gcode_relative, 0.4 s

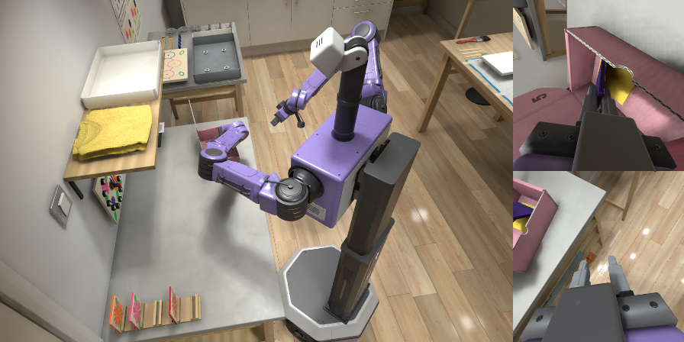R 480 -241 123, 57 -1 -82, -3 -100 0, 34. L 658 -27 73, 74 -10 -67, -58 41 -70, 11. Base. Camera -260 745 1150, 45 -50 -74, -78 -62 -6

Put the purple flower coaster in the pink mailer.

T2 G91 G1 X-8.1 Y5.7 Z-3.8 A0.0 B0.2 C0.1 S64.0
